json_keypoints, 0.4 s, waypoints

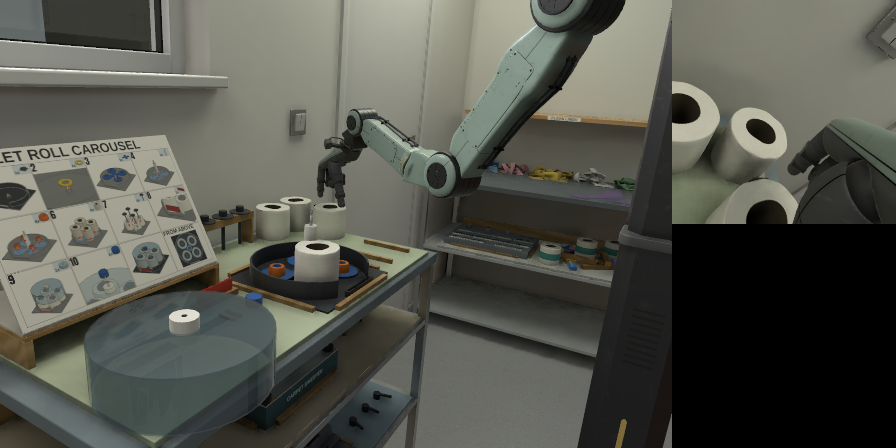R 722 -238 1002, 0 0 -100, 90 -44 0, 76, tips 20 -8 149, 20 121 150, 8 52 89, -14 48 80. Base. Camera -119 988 1342, 53 -80 -27, -82 -56 5
{"arm": {"points": [722.6, -238.0, 1122.0, 679.3, -217.0, 1002.0, 765.3, -259.6, 1002.0], "thumb": [19.9, -8.5, 148.8], "index": [19.5, 120.8, 149.6], "middle": [8.4, 52.2, 89.0], "ring": [-13.6, 48.5, 79.8]}, "base": [0.0, 0.0, 0.000]}

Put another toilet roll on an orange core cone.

{"arm": {"points": [722.8, -236.9, 1088.3, 679.3, -216.1, 968.3, 765.9, -258.3, 968.2], "thumb": [20.0, -8.6, 149.1], "index": [19.4, 121.0, 150.6], "middle": [8.4, 52.7, 88.8], "ring": [-13.6, 48.5, 79.9]}, "base": [0.2, 0.0, 0.000]}
